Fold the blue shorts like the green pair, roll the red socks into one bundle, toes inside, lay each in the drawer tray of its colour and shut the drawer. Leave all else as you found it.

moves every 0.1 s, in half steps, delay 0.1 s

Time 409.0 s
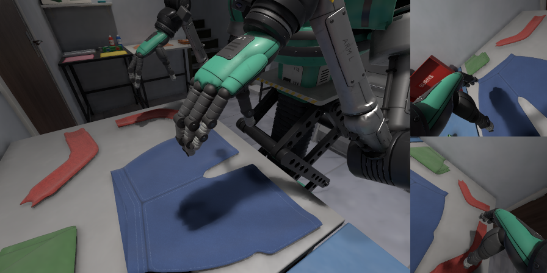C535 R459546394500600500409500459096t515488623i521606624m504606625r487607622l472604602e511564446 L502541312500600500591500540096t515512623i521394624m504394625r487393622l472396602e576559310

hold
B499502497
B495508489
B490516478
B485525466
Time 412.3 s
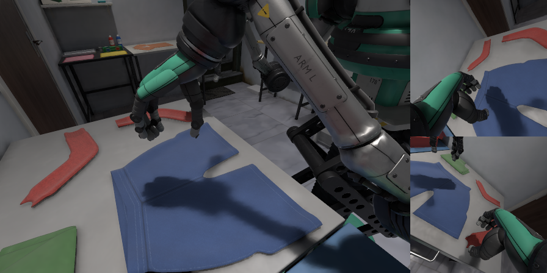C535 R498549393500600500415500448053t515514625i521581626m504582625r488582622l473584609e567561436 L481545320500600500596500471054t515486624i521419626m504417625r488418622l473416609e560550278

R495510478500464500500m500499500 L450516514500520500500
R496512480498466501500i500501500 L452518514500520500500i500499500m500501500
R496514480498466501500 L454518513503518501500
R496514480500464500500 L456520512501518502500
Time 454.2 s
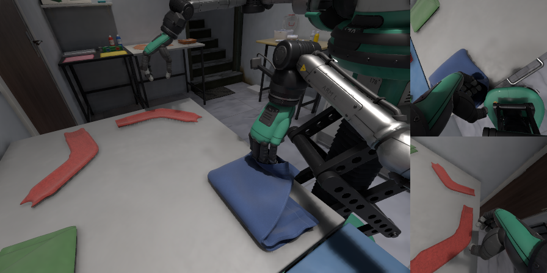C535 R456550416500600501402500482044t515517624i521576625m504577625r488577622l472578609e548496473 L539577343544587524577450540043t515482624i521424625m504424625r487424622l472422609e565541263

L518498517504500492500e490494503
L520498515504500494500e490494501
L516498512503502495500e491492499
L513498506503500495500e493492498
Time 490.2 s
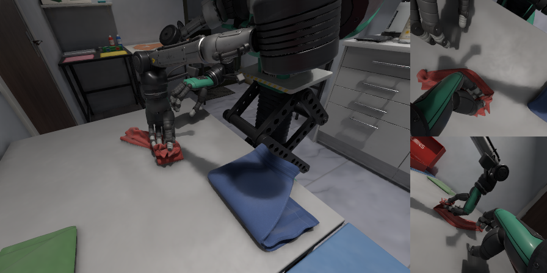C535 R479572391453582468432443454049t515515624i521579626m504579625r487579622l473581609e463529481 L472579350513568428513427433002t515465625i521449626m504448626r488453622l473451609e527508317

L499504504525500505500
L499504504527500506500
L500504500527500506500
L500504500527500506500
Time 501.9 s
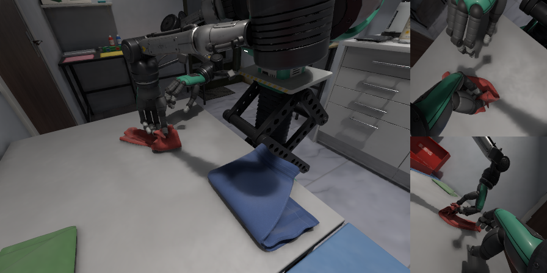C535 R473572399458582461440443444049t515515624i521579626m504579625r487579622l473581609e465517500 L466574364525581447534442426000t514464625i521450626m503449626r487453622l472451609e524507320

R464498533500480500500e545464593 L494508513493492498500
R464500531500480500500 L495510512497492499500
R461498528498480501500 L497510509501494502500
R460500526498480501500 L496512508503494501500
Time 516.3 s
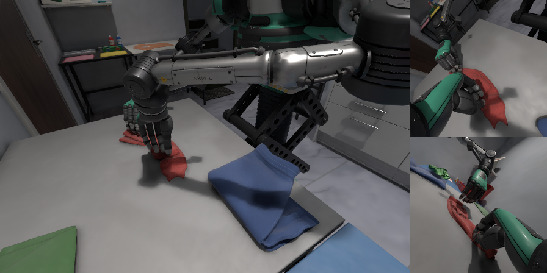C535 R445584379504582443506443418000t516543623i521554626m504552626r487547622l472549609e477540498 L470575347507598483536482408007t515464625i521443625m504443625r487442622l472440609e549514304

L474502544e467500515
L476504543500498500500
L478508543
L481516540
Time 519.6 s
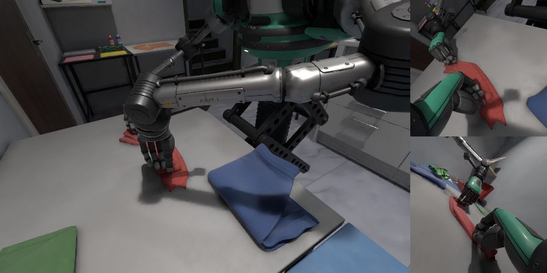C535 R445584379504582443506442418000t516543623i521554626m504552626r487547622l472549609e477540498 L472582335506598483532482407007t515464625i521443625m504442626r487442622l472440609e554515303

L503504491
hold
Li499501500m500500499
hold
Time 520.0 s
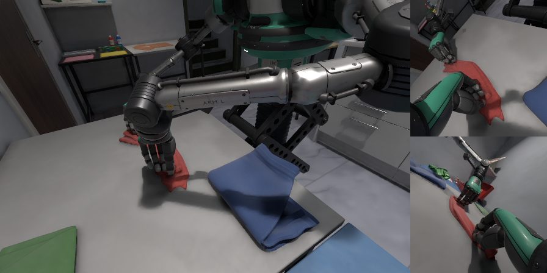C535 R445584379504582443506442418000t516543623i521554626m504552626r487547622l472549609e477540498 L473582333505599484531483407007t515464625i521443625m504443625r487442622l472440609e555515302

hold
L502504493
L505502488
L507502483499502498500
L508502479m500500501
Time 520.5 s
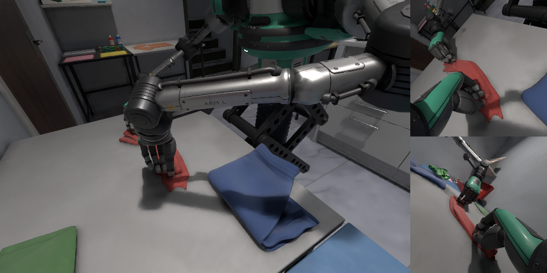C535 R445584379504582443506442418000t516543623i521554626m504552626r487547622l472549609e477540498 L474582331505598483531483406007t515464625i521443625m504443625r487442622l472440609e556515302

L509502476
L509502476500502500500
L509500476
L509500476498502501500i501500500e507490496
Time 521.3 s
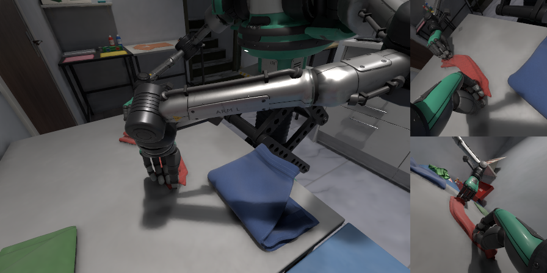C535 R445584379504582443506442418000t516543623i521554626m504552626r487547622l472549609e477540498 L477582323505598483529482406006t515464625i522443625m504443626r487442622l472440609e559514301

L502502493
hold
hold
hold
R501490502500504500500 L500484500502500499500
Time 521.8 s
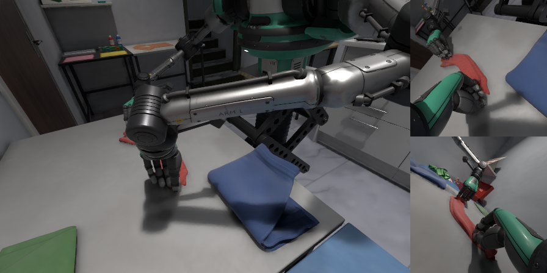C535 R445584379504582443506443418000t515543623i521554626m504552626r487547622l472549609e477540498 L478582321505598483528482406006t515464625i522443625m504443626r487442622l472440609e559514301

R502476506500508500500 L500470500504500501500
R504466505500516500500 L498464501507500502500
R508466506500520500500 L499472503507500502500
R509474503500520500500t500498500i500503500m500503500r500508500l500505500 L497482505505500503500
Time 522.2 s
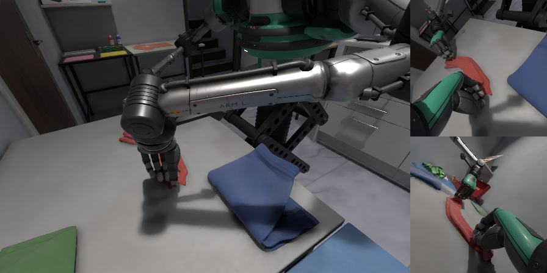C535 R445579380500582443500443418000t515540624i521553625m504552625r487547622l472549609e476537501 L477577322504599486528486405006t515464625i522443625m504443626r487442622l472440609e560513300

R509482501500518500500m500504500r500509500l500510500 L497490509504502501500
R512486492500514500500t500498500 L495496512
R512488492500514500500r500504500 L495496512503500501500
R505490503500512500500 L497496509503500501500
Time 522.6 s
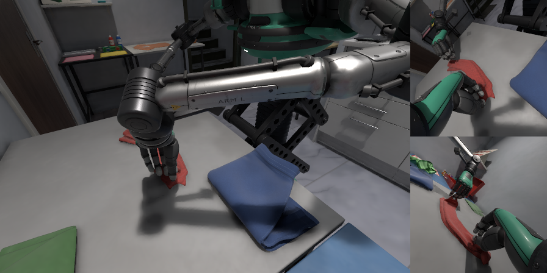C535 R448576379493582443489443419003t515538624i521556625m504556625r487556622l472558609e470524504 L476575324503599489528488405006t515464625i522443625m504443626r487442622l472440609e560513300

R497494509500508500500
hold
L501500502
R501500502500500500500
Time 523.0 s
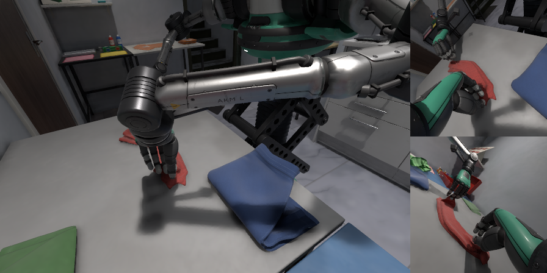C535 R447575381490582444486443419004t515537624i521556625m504556625r487557622l472559609e467518504 L476575324503599490527489404006t515464625i522443625m504443626r487442622l472440609e560513300

R502498499t500499500i500502500m500502500r500501500l500502500 Li499499500m500499500r500499500l500499500
R510492492497504499500t500493500i500507500m500507500r500507500l500507500e483470487 L498498507503500501500t500506500i499493500m500494500r500494500l500494500
R511490494497512499500t500488500i500513500m500512500r500512500l499512500e468434473 L496498514504500501500t500512500i500488500m500488500r500489500l499489500
R505492503500520500500t500484500i500516500m500515500r500516500l500511500 L496498520504500501500t500515499i500486500m500488499l500487500
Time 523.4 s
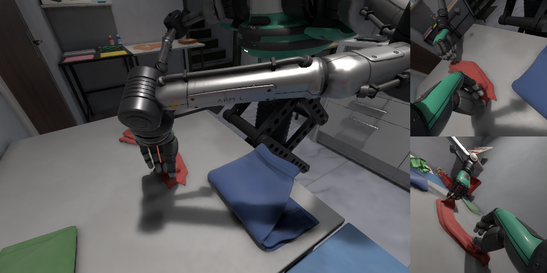C535 R448574380490581443484442420012t515534624i521560625m504561625r487561622l472563610e466516503 L476575325503600491528490404013t515467625i521439625m504439626r487439622l472436610e560513300

R504492505503524501500m500512500r501510500l501510500 L494498521504500501500i500490500m500490500r500491500l501490500
R511492501502528499500r500506500l501507500 L493496525505502503500r500494500
R516490499502532499500m500502500r500502500 L493498525507502502500
R518492498502534499500 L494500521507502502500
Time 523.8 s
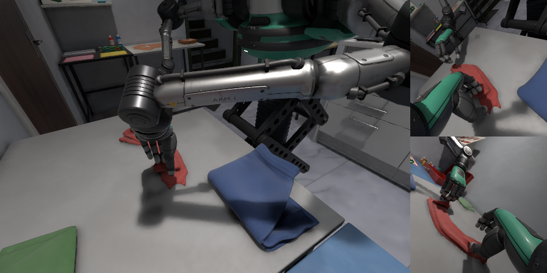C535 R449572380478582446468442425039t514520624i521574625m504574625r487575622l473576610e461504498 L475574331502600495527495404038t515480624i521427625m504427625r487427622l473424610e559514301

R520492496502536499500 L496502514507500502500
R519492494500536500500e486506458 L495502510507500502500
R521492493501536502500e485510452 L497504509507502502500
R521492493501536502500e487518447 L496506508505502503500
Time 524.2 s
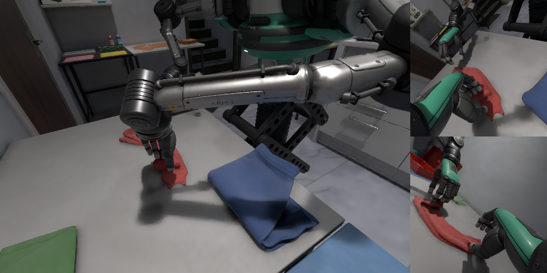C535 R453571380466582454450443435040t514520624i521574625m504574625r487575622l473577610e459505490 L474575333500600500526499403039t515480624i521427625m504427625r487427622l473424610e558515301

R520494491500536500500e490524442 L498510507504502501500
R520494491500536500500 L499508504504500501500
R520494491500534500500 L501510502504500501500
R519496494500532500500 L502510499503500501500
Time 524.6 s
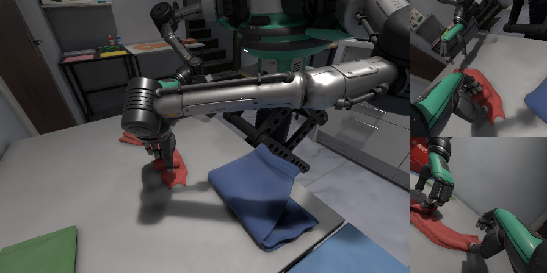C535 R456570379456582463437443447040t514520624i521574625m504574625r487575622l473577610e457509482 L473577335500600502525502403039t515480624i521427625m504427625r487427622l473424610e557516302

R515496493500526500500 L500510500
R511498494500520500500 L500508500
R507498496500514500500 L500506500
R504498499
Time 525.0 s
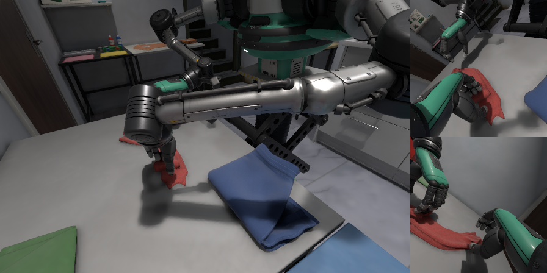C535 R458569378451582471429443459040t514520624i521574625m504574625r487575622l473577610e457516471 L473579334499600503525503403039t515480624i521427625m504427625r487427622l473424610e557517302

hold
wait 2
L498498501
L499494503503500501500
L497490503505498503500
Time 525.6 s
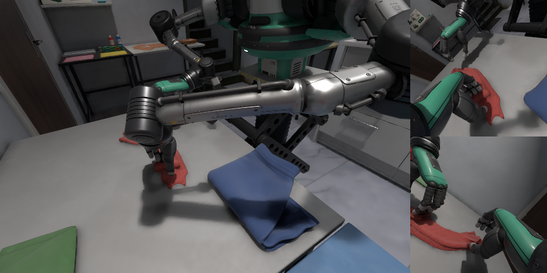C535 R459569378451582472428443460040t514520624i521574625m504574625r487575622l473577610e457516471 L473579334499600503525503403039t515480624i521427625m504427625r487427622l473424610e557517302

L496486506507498502500
L494484506509498501500
L492484509509496503500e499494498
L493486511509496503500
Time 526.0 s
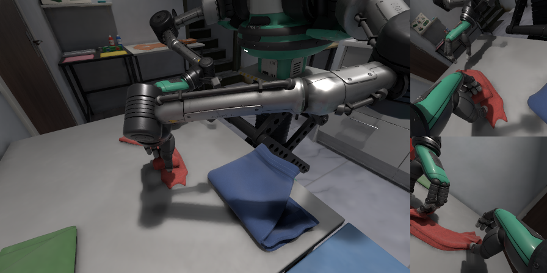C535 R459569378450582472428443460040t514520624i521574625m504574625r487575622l473577610e457516471 L472576336498600507526508404039t515480624i521427625m504427625r487427622l473424610e558517302

L494488513509496503500
L494494515511498503500
L493496517511498503500
L492496520509498503500
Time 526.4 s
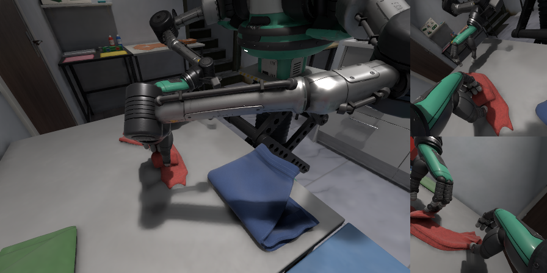C535 R459569378451582472428443460040t514520624i521574625m504574625r487575622l473577610e457516471 L471574338496599514528515405039t515480624i521427625m504427625r487427622l473424610e558517302

L490494522509498503500
L491496524511498503500
L491496524512498505500
L491498524510498505500
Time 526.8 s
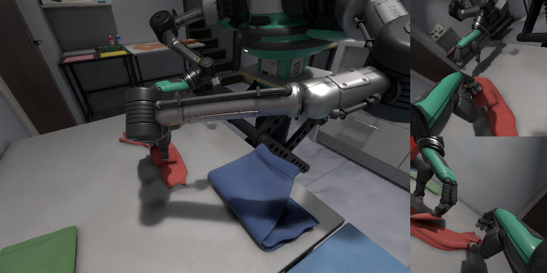C535 R459569378451582472428443460040t514520624i521574625m504574625r487575622l473577610e457516471 L469573343494597521529522407039t515480624i521427625m504427625r487427622l473424610e557519303

L491498524509498503500
L491498524509498503500
L491498524511498503500
L492502526509500503500
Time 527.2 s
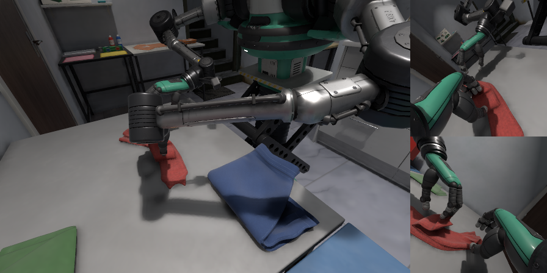C535 R459569378451582472428443460040t514520624i521574625m504574625r487575622l473577610e457516471 L466573348490595529530531410039t515480624i521427625m504427625r487427622l473424610e556522304

L491506524507500502500
L493512523505500503500
L494518521505500503500
L497524511
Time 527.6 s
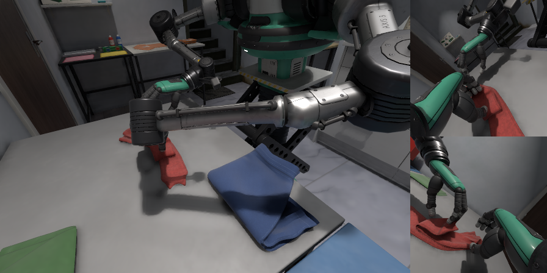C535 R459569378451582472428443460040t514520624i521574625m504574625r487575622l473577610e457516471 L465574353489594533530535411039t515480624i521427625m504427625r487427622l473424610e555524305

L500524500503500501500e499506503
Re498494494 L503520491
L504514486500500500500
L505506482497502499500
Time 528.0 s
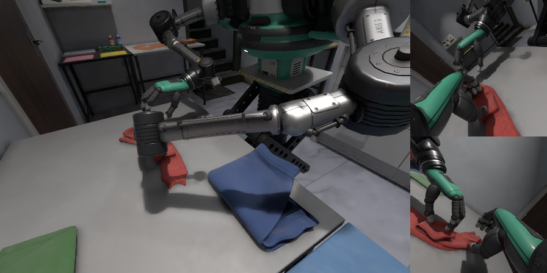C535 R459569378450582472428443460040t514520624i521574625m504574625r487575622l473577610e457515470 L465579353488593535529537412039t515480624i521427625m504427625r487427622l473424610e555526306

L508504479
L509500476497502499500
L510500474497502499500
L510500472496502499500
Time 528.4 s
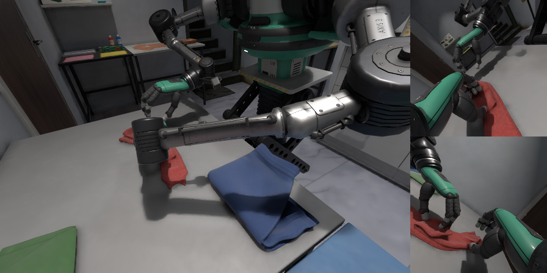C535 R459569378451582472428443460040t514520624i521574625m504574625r487575622l473577610e457515470 L466580350489593534528536411039t515480624i521427625m504427625r487427622l473424610e555526306

L510500472496504499500
L510500472
L510498474496502499500
L510500474493502498500
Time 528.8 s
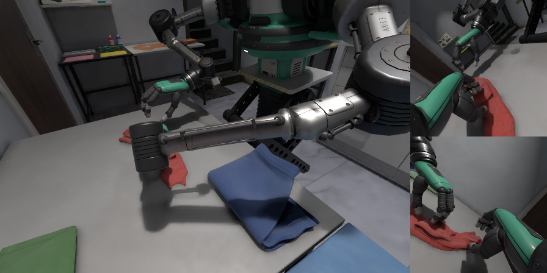C535 R459569378451582472428443460040t514520624i521574625m504574625r487575622l473577610e457515470 L468580343490594532527534410039t515480624i521427625m504427625r487427622l473424610e557525305

L510500474492502496500
L509502476492502496500
L508502479493502498500
L507502483493502498500
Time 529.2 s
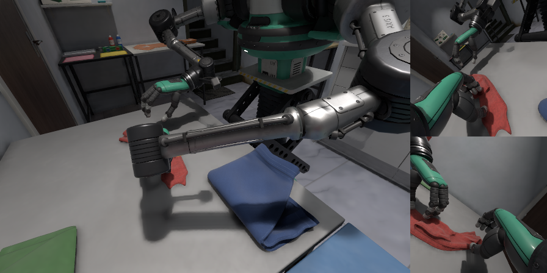C535 R459569378451582472428443460040t514520624i521574625m504574625r487575622l473577610e457515470 L470580338492596528526529408039t515480624i521427625m504427625r487427622l473424610e557523304

L506504487493502498500
L504504492495504497500
L503502495
L499500498498502501500
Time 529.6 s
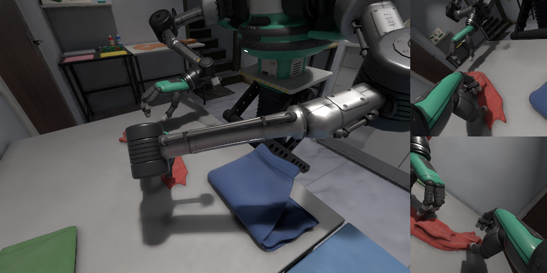C535 R459569378450582472428443460040t514520624i521574625m504574625r487575622l473577610e457515470 L471581335494597524524524406039t515480624i521427625m504427625r487427622l473424610e557523304

L500500500498500501500
hold
hold
hold
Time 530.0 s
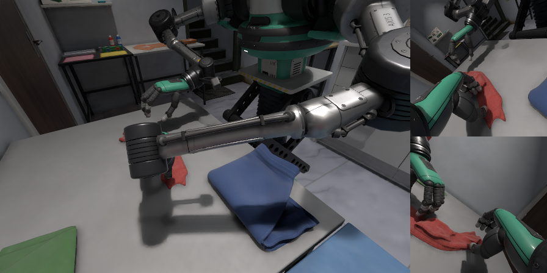C535 R459569378451582472428443460040t514520624i521574625m504574625r487575622l473577610e457515470 L471581335494597523524524406039t515480624i521427625m504427625r487427622l473424610e557523304

R498500501 L500492500t500496501i500505500m500505500r500506500l500503500
R494500502 L499484498503500501500e501490496
R488500502500498500500 L497476499504500501500t500495500i500505500m500505500l500503500
R482500502 L498474501504500501500i500502500m500501500r500504500l500505500
R475502502501498502500 L497476503507500502500t500489498i500505499m500503499r500505500l500508500
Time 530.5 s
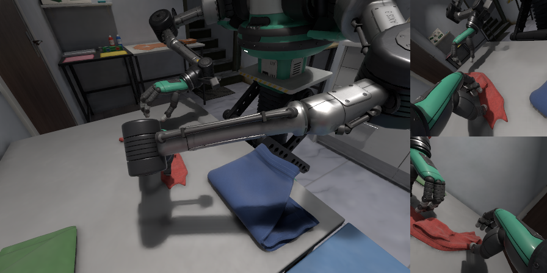C535 R457569378451582471429443459040t514520624i521574625m504574625r487575622l473577610e457515471 L471579335494597524524525406030t515476625i521432625m504432626r487432622l473427610e557521303

R473502500 L496480508507500502500t500498500i500501500m500501500r500499500l500502500
R468504500500498500500 L492484515509500501500t500493498i500504499m500503499
R465504497 L489486525509502501500t500504501i500498501m500500501
R463506497e499490509 L486490534509502501500m500499500r500499500
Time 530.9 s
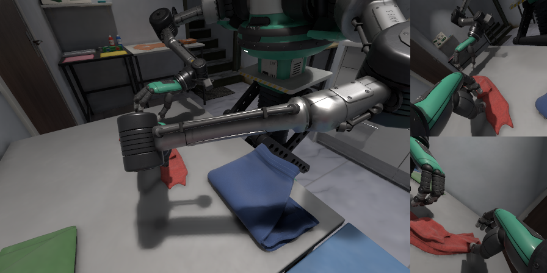C535 R451570378451582471429443458040t514520624i521574625m504574625r487575622l473577610e457513475 L470574337493595530524531408019t515469623i521436625m504434625r487433622l473431610e556521304

R463506497e498490507 L484492541509502503500
R465506497500498500500e498492507 L481492546509500503500
R470508497e500496506 L481494546509500501500
R476508497e499498504 L483496545507500502500
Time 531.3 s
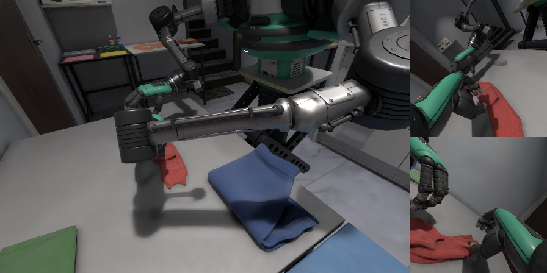C535 R445571377451582471430443458040t514520624i521574625m504574625r487575622l473577610e457512476 L467572344492593535522536409026t515473625i521433626m504433625r487432622l473431610e554523305

R483508499e501500502 L482498542508500504500
R489508499500498500500 L482502542509502503500
R492506501 L481502540509502501500
R494508502 L482504542507502502500
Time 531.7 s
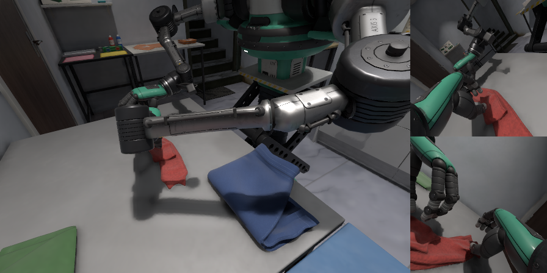C535 R441573377451582470430443457040t514520624i521574625m504574625r487575622l473577610e457512476 L463572353491591540521541411026t515473625i521433626m504433625r487432622l473431610e551525307

R496508501 L481506544507500502500e479510513
R496508501500498500500 L484508541507500502500
R496510501 L486510534507500502500
R494512502 L491514524507502502500
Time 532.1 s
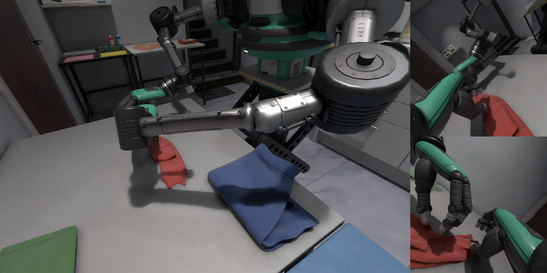C535 R440575377452582470430443456040t514520624i521574625m504574625r487575622l473577610e457512477 L459573362490589545520546413026t515473625i521433626m504433625r487432622l473431610e546528310

R496516501 L493516517507502502500
R496520499 L497522509
R496524499 L499526504
R496522501e502506493 L501526502
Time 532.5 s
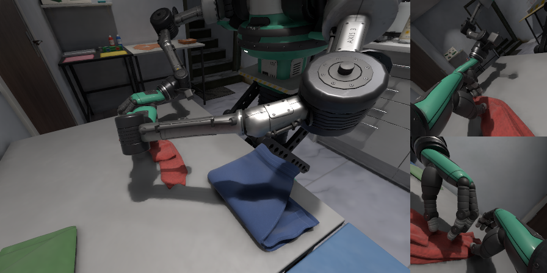C535 R438579377452582470430443456040t514520624i521574625m504574625r487575622l473577610e457515476 L458577366490587549519550415026t515473625i521433626m504433625r487432622l473431610e544532314

R496516501 L500518500
R498510501t501499500
Rt500497500
hold
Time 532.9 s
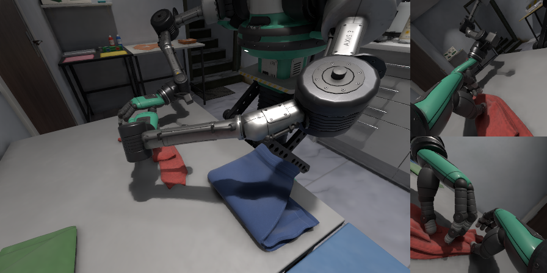C535 R438581377452582470431443456036t515523624i521574625m504574625r487575622l473577610e458515476 L458580366489587549519550415025t515472624i521433626m504433625r487432622l473431610e544532315

Rt500494501 L500504500t500501500
hold
Rt501493501 L502502499
Rt501493501 L503502495t500502500
Rt501492501 L505502488t500503500
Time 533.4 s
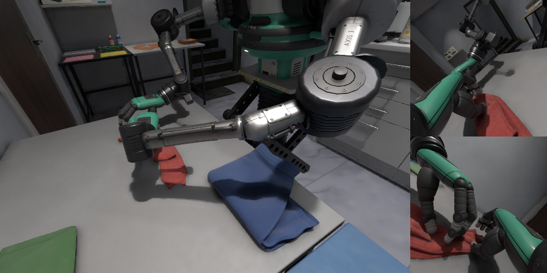C535 R438581377452582470430443456037t515523624i521574625m504574625r487575622l473577610e457515476 L458580366489587548519550415024t515472624i521433626m504433625r487432622l473431610e544532315

Rt501491502 L507502483497500499500t500504501
L509500476
Rt501490501 L510500474497500499500
L513502468497500499500t500504501
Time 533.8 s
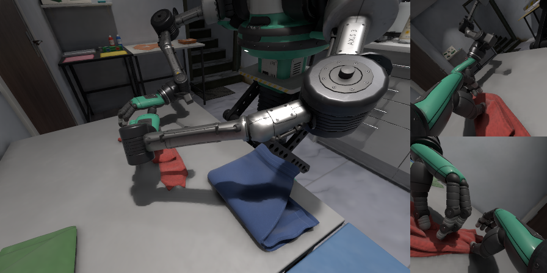C535 R438581377452582470431443456037t515522625i521574625m504574625r487575622l473577610e457515476 L459580362490587547519549415024t515472624i521433626m504433625r487432622l473431610e545532313

Rt501490501 L513502468496500499500t500504501
Rt501489501 L513502468t500505501
L513502468496500499500e510488486
L513502470e510486486
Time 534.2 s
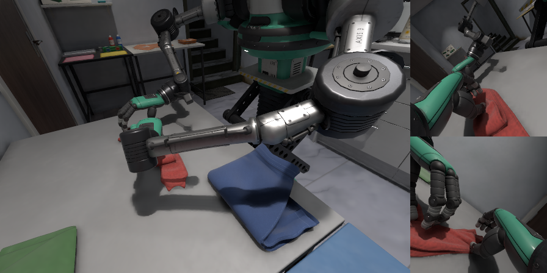C535 R438581377452582470431443456038t515521624i521574625m504574625r487575622l473577610e457515476 L462581355490589545519546413024t515472624i521433626m504433625r487432622l473431610e549530311

Rt500489501 L511502469495498497500t501506501e513488487
Rt500488501 L511502469495498497500
L513502468495498497500t501507501
Rt500488501 L513502468496500499500
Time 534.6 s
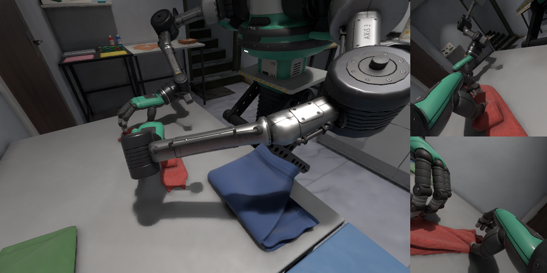C535 R438580377452582469431443456039t515521624i521574625m504574625r487575622l473577610e457515476 L465581349490590542521543412024t515472624i521433626m504433625r487432622l473431610e551528308

Rt500487500 L513502468496500499500
L513504468493498498500t500507501
L511504469
L511502469495498497500
